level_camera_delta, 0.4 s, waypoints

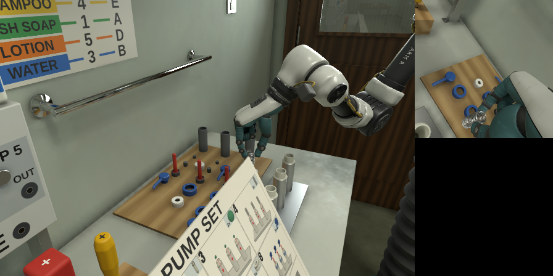R 93 326 605, -1 100 0, -100 -1 4, 6, tips 15 31 125, 16 60 126, 6 45 63, -11 42 56, -22 42 51. Base. Camera 515, -1 43 90, 100 3 0

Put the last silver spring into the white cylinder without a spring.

R539501447500498499494t501511497i501490497m500499501r500500500l500500500 B500500500
